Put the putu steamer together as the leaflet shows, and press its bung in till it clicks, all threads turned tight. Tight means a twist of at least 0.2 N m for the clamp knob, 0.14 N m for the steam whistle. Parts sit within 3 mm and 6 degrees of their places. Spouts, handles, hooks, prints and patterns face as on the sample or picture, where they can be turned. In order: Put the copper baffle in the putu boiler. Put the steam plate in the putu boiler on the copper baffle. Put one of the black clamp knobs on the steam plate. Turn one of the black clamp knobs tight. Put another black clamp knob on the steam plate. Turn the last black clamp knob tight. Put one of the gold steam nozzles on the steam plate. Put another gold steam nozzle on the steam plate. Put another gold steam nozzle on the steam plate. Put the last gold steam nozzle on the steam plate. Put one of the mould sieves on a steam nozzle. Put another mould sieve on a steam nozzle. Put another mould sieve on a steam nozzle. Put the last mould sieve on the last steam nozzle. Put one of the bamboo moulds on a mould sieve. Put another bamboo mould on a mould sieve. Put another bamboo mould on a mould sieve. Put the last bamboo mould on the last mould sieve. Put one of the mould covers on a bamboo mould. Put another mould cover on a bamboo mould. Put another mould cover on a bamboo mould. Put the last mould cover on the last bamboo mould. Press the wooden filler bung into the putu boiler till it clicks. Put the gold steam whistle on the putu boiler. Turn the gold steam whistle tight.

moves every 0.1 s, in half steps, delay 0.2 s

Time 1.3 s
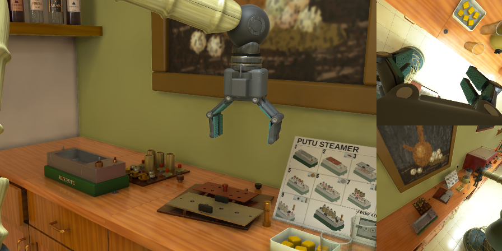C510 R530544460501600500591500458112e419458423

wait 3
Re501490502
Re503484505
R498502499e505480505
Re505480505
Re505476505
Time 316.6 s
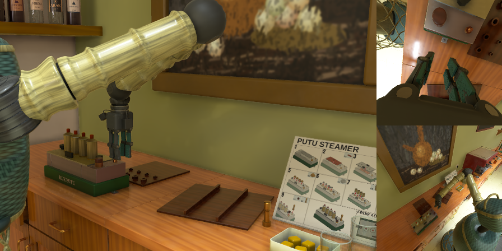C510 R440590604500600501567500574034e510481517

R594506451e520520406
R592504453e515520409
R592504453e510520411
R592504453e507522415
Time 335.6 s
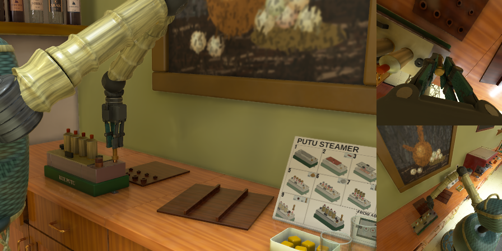C510 R431586628500600499583500444017e485461544

hold
R500500500500500500500
hold
hold
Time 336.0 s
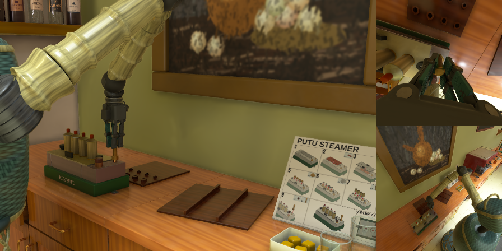C510 R431586628500600499574500433017e483459545

hold
R499500502500480500512
R501498504500454500500e519522497
R501498502502426501500
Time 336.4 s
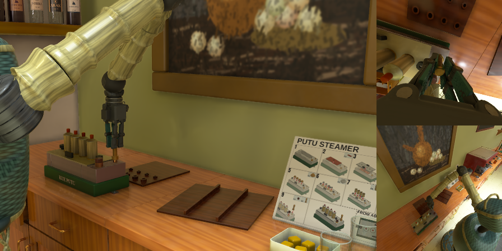C510 R431586628500600499575500434017e483459545

R500500500502406501500e538544492
R498500499500398500500e541550493
R500500500500396500500
R500500500502396501500e531544492
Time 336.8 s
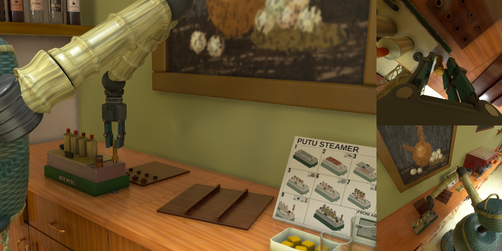C510 R431586628500600500598500478029e489465544

R500500500502396501500
R500500500500396500500e526542495
R499500502500394500500
R498502499500394500500e524540496
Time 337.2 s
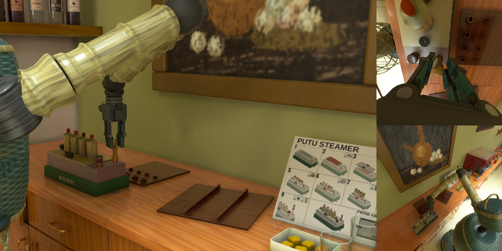C510 R431586628500600500579500562029e496475542

R498500499500396500500
R500500500499396502500e518534497
R500500500501396502500e518536495
R500500500502396501500e518536495
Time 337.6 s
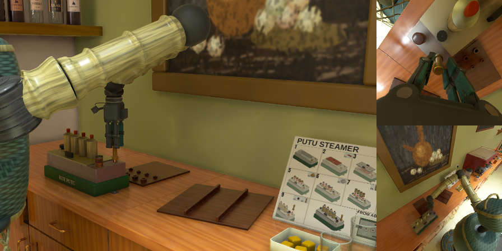C510 R431586628500600499511501599029e500483542

R498500499500394500500
R498500499500396500500e510528501
R498500501502396501500
R502500501502394501500e511528497
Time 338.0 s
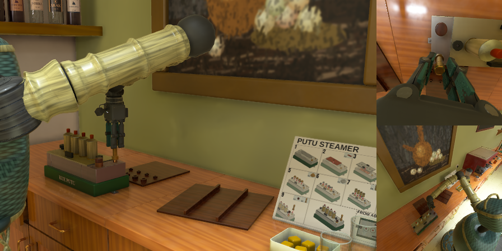C510 R431586628500600499437501577029e504490541

R502500501500396500500e514530495
R498502499499396502500
R498500499500400500500e509524498
R498498499500416500500
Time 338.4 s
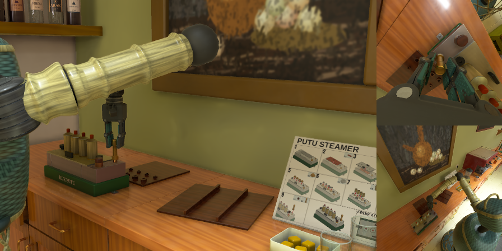C510 R431586628500600500400500510029e507496540

R500500500500444500483
R500500500500490500500
R500500500500536500500e498498501
R501500502500572500500
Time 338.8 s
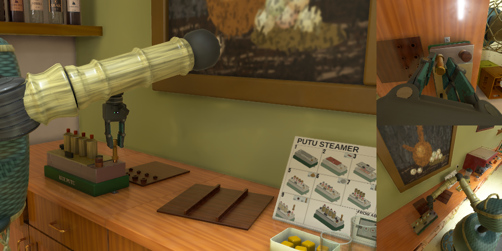C510 R431586628500600500409500459027e508499540

R501500502500596500500e494480500
R501500502501606498494e491478502
R501500502499606498500
R501500502498606499500e489472503
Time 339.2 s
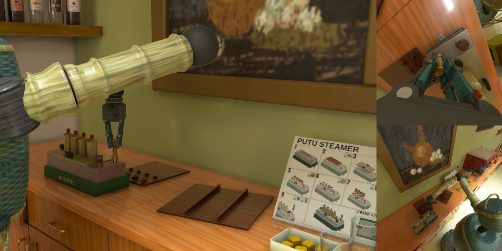C510 R431586628500600500401500514017e507497540

R501500502501604498500e491476502
R501500502501578498500
R501500502500552500500
R501500502498540499500
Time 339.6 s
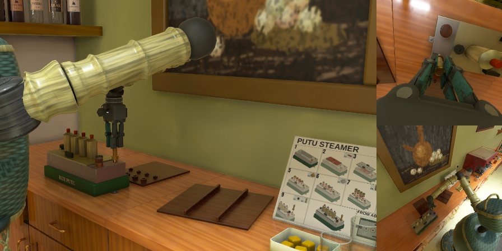C510 R431586628500600500437500577017e505492540

R501500502498536499500e495492503
R501500502501536498500
R501500502501540498500
R501500502499562498500e493486504
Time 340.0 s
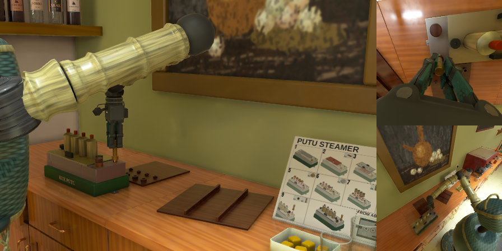C510 R431586628499600500461500592017e504489541

R501500502499590498500
R501500502498604499500e482466505
R501500502498608499500e479466507
R501500504498608499500e477464508
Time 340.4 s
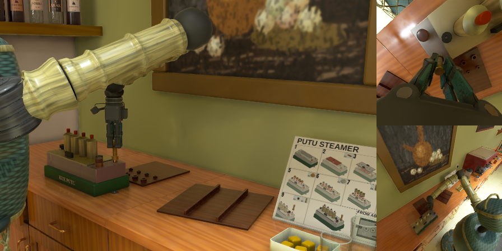C510 R431586628500600500513500599017e502485541

R501500502498604499500e477464508
R501500502498580499500
R501500504498554499500e486480506
R501500504498542499500
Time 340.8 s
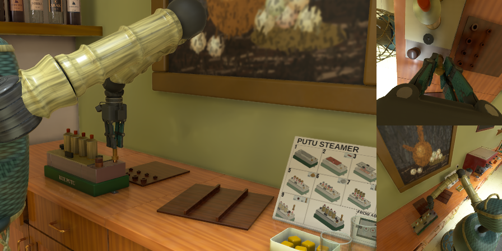C510 R431586628500600500577500563017e498478542

R501500502500538500500e491488502
R501500502500536500500
R501500502500540500500
R501500504498564499500e481476507
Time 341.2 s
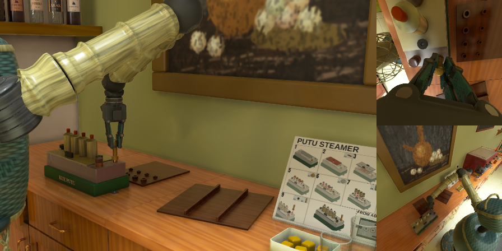C510 R431586628500600500593500538017e495474542

R501500504499590498500e473468509
R501500504499604498500
R501500504501604498500e462454510
R501500504501586498500
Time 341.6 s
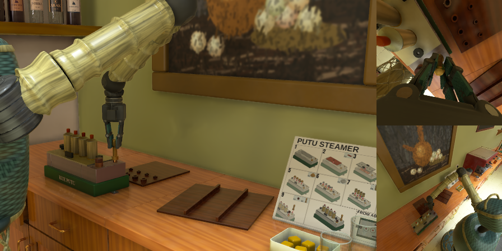C510 R431586628500600499600500495017e491469543

R501500502500566500500
R501500502500538500500
hold
R501500504501504498500
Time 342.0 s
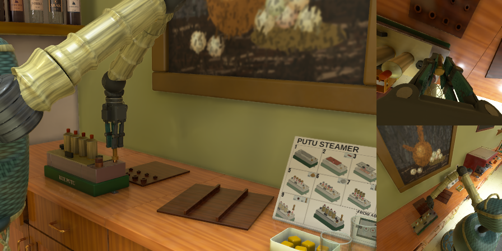C510 R431586628500600500576500435017e484460545

hold
hold
R499500502500500500500
hold
